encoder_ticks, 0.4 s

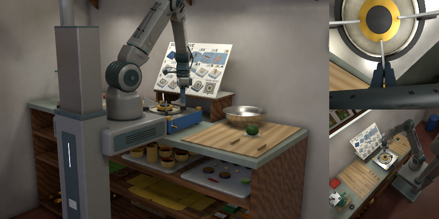R joints 13 34 26 114 -23 38 -108, 516 68 125, 0 0 -100, 69 72 0, 4. Torso joints 516. Base. Camera -896 -1044 508, 73 64 -23, 66 -75 0
2193,2432,2348,3340,1786,2481,821,4,516,0,0,2048

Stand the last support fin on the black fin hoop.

2193,2428,2347,3344,1785,2477,822,16,516,0,0,2048
